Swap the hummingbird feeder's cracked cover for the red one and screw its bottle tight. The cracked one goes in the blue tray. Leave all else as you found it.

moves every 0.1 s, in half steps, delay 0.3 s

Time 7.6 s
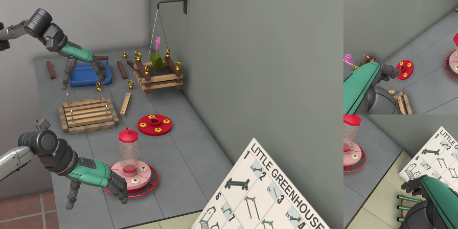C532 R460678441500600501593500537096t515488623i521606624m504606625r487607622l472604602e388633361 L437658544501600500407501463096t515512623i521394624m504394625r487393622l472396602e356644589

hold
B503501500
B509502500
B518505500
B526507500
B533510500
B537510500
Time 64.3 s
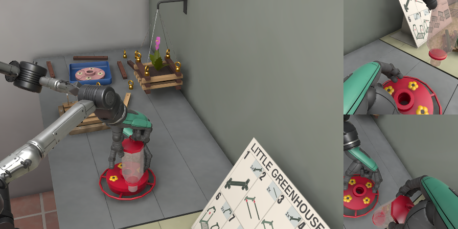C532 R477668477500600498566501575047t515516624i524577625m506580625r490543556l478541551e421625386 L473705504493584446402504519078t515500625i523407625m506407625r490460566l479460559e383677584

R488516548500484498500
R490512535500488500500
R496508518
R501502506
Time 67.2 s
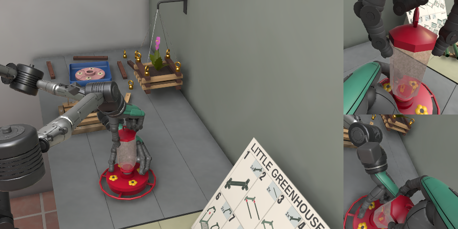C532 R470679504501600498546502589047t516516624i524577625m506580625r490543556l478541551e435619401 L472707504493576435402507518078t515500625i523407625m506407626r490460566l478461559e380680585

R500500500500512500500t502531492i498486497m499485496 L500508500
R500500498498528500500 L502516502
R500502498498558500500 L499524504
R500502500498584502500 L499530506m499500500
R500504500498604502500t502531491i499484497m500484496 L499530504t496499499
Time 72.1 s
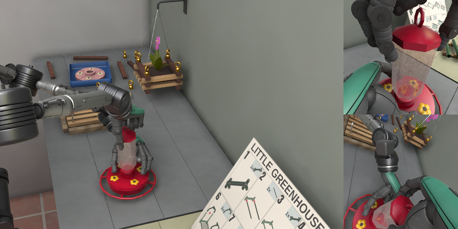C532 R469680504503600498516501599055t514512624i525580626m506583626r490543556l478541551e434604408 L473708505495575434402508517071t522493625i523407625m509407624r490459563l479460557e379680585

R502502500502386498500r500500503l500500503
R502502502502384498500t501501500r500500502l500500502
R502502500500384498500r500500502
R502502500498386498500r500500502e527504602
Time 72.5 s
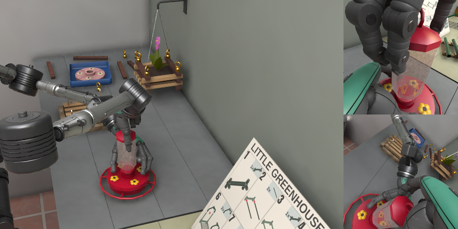C532 R470680503503600499466502594069t514505625i524587626m506589626r490541561l479540556e441618411 L473708505495575434402508518074t522496625i523407625m509407624r490459564l479460558e379680585

R502504502498386498500r500500502l501500501e518496604
R502504500498386498500
R502502500498384498500r500499501
R502502498498384498500e498484577
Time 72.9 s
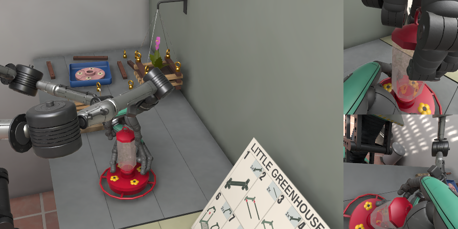C532 R469680503503600503405502533067t515506624i524588626m506587626r490541564l478539559e448621429 L473708505495575434402508518075t522497625i523407625m509407624r490459564l479460558e379680585

R502502500498386498500e490464567
R504502499499386496500
R504502499499386496500
R504502499499384496500
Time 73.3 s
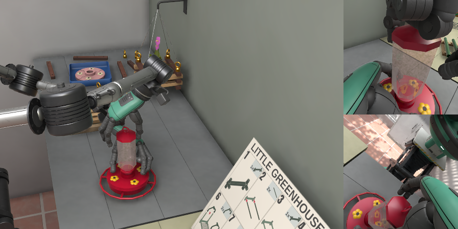C532 R469680504500600504407501465067t515506624i524588626m506587626r490540566l479539560e449620446 L473708505494575434402508518075t522497625i523407625m509407624r490459564l479460558e380680585

R504500499500384498500
R502500498500386498500
R502502498500386498500
R502502498500386498500
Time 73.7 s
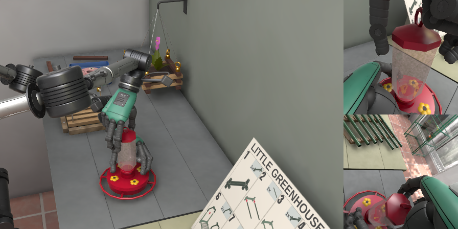C532 R469681504498600503459502409067t515506624i524588626m506587626r490540566l479539560e447615452 L473708505494575434402508518075t522496625i523407625m509406624r490459564l479460558e380680585

R504500499500386498500
R504500501500388500500
R502502500500388500500e487486419
R502502498502386500500
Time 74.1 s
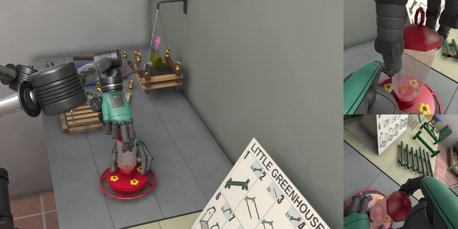C532 R469681503497600501546502411067t515506625i524588626m506587626r490540566l479539560e446610445 L473708505494575434402508518075t522496625i523407625m509406624r490459564l479460558e380680585

R502502498502386498500
R502502498502386498500i500499500e473518396
R504500501502386498500
R504500501502386500500
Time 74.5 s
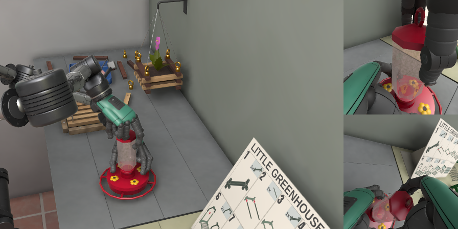C532 R469681504498600498592501461067t515506625i524588626m506587626r490540566l479539560e444607429 L473708505494575434402508518075t522496625i523407625m509406624r490459564l479460558e380680585

R504500499502392500500e471534426
R504500499504400501500
R506500499504414499500
R506500499504446499500
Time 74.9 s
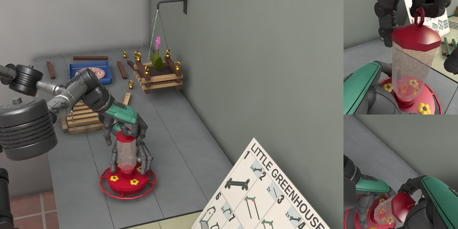C532 R469680504500600496588502547067t515506624i524587625m506588626r490540566l479539560e438612410 L473708505495575434402508518075t522496625i523407625m509406624r490459564l479460558e380680585

R506502499502478500500
hold
hold
hold
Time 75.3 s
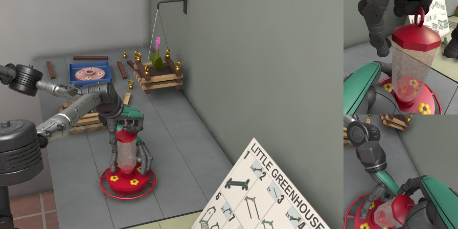C532 R469680504502600498547501588067t515506624i524587625m506587626r490540566l479539560e435617402 L473708505494575434402508518075t522496625i523407625m509407624r490459564l479460558e379680585

hold
hold
R504504499e500494502
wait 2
R504502501
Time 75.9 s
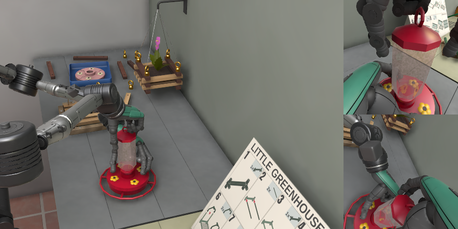C532 R469680504502600498546501589067t515506624i524587625m506587626r490540566l479539560e435617402 L473708505494575434402508518075t522496625i523407625m509406624r490459564l479460558e379680585

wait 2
Rt500505500i500495500m500495500 L496528499
L496530499
Ri500495500m500495500 L498532502
R502502500500502500500t500504500i500495500m500495500 L498534502
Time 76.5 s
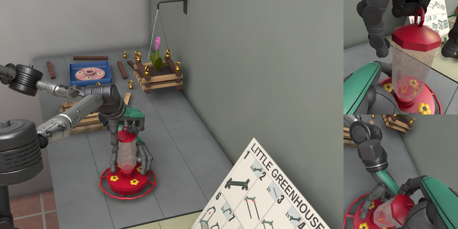C532 R470681504502600498546501589066t515506625i524587625m506587626r490540566l479539560e435617402 L473708505494575434402508518075t522496625i523407625m509406624r490459564l479460558e379680585

R504502501500504502500t500504500i500495500m500500499 L496534499
R504502501500506502500t500504500i500495500 L496534499
R504502499500510500500t500504500i500501500
R502502498500518500500t500504500i500501500
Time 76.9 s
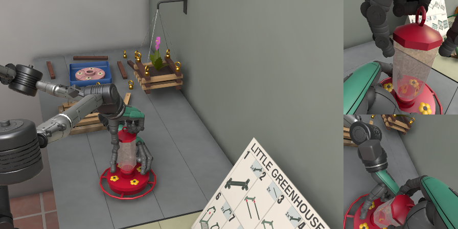C532 R470681504502600498547501588055t515512625i524580626m506582626r490540566l479539560e435617402 L473709505495575434402509518075t524497625i523407625m510407624r490459564l479460558e379680585

R503504497498546502500t499500500i500498500e507508506
R502504498497576503500t500511498i499492499m500494499r500500499l500500499e518516520
R504506499498598502500t501522495i498486498m500487498r500500497l500500497
R504506499498608502500t503529493i498481497m500483497
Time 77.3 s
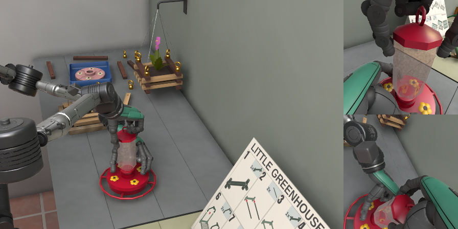C532 R470681504501600498555501583052t515515625i524581626m506584625r490540566l479539560e435616402 L473709505495575434402509518075t524496625i523407625m510407624r490459564l479460558e379680585

R503506497498614502500t502527493r500500497l501500497
R501506494498616502500r500500497
R501506494495616503500r500500497l501501498e528472606
R501506494495616503500r500500497l500500498
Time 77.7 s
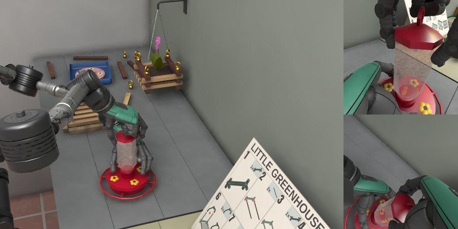C532 R470681504500600498592501540048t516519624i525580625m506583625r490540563l479539557e440617410 L473709505495575434402509518075t524496625i523407625m511407624r490459564l479460558e379680585

R499506494495618503500e515488599
R497506495497618505500t498527493r500501497l500500498e506486595
R495506495497616505500e495474589
R495504495499616506500e492478576
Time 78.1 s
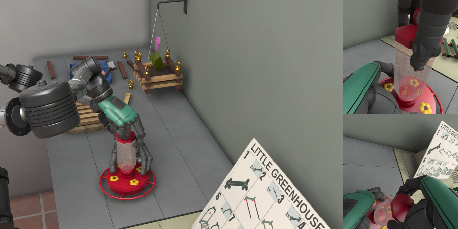C532 R470681504499600500593501463048t518519624i525580626m507582625r490540560l479540554e446612430 L473709505495575434402509518075t524497625i524407625m511407624r490459564l479460558e379680585

R495504497499616504500t496527492r499501499l500501499
R497504497499616504500
R494504499499616506500
R494504501501616506500t496529492i497483497m500487497r500501499l500501499
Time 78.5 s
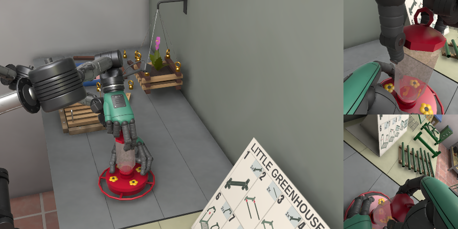C532 R471681504499600501528502404048t519518624i525580626m507582625r491541557l479540552e446609447 L473709505495575434402509518077t525499625i524407625m511406624r490459564l479460558e379681585

R493504503501616504500e507520497
R495504503503616505500
R495502505503616505500
R497502505503616505500t495529492i497485497r500501500
